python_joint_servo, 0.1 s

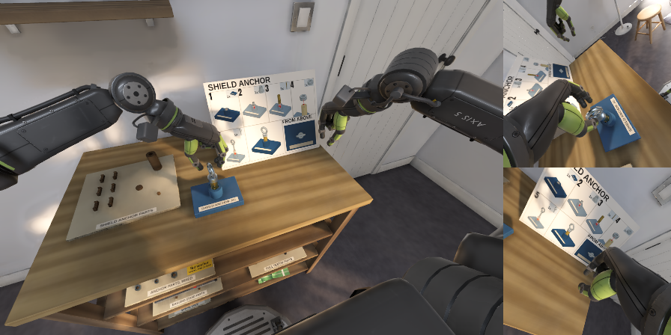R joints 135 85 -116 121 -99 74 -142, 425 -364 191, 1 0 -100, 100 0 1, 9, tips 15 30 124, 15 63 125, 7 44 74, -10 40 66, -21 39 60. L joints 95 22 -83 87 110 -65 -26, 466 -39 160, -1 0 -100, -1 100 0, 32, tips 18 -22 124, 24 -72 126, 6 -68 124, -10 -41 59, -22 -40 52. Torso joints 365. Base. Camera 99 -29 496, 66 -23 -71, -33 -94 0
right.servo_j([2.357, 1.477, -2.021, 2.117, -1.735, 1.291, -2.482])
right.gripper.move(0.009)
right.move_thumb(0.015, 0.030, 0.124)
right.move_index(0.015, 0.063, 0.125)
right.move_middle(0.007, 0.044, 0.074)
right.move_ring(-0.010, 0.040, 0.066)
right.move_little(-0.021, 0.039, 0.060)
left.servo_j([1.653, 0.390, -1.453, 1.516, 1.923, -1.138, -0.460])
left.gripper.move(0.032)
left.move_thumb(0.018, -0.022, 0.124)
left.move_index(0.024, -0.072, 0.126)
left.move_middle(0.006, -0.068, 0.124)
left.move_ring(-0.010, -0.041, 0.059)
left.move_little(-0.022, -0.040, 0.052)
torso.move(0.365)
base.move(0.000, 0.000, 0.000)

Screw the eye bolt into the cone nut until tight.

right.servo_j([2.358, 1.477, -2.021, 2.120, -1.735, 1.292, -2.480])
right.move_index(0.015, 0.063, 0.126)
left.servo_j([1.686, 0.421, -1.421, 1.537, 1.951, -1.183, -0.450])
left.gripper.move(0.035)
left.move_thumb(0.015, -0.022, 0.124)
left.move_middle(0.007, -0.072, 0.124)
left.move_ring(-0.010, -0.041, 0.061)
left.move_little(-0.021, -0.038, 0.056)
